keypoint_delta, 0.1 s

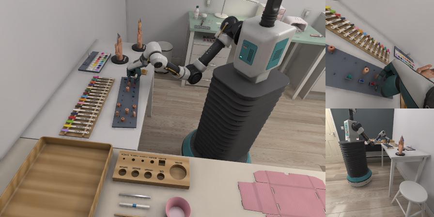R -111 675 988, 1 100 0, -98 1 21, 5, tips 15 32 125, 16 61 125, 6 44 74, -10 40 66, -21 39 60. Base. Camera 1516, 6 66 75, 100 -8 0

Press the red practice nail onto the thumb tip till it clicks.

R501509500504500501495500502t500499500i500500500m500500499r500500500l501500500 B500500500
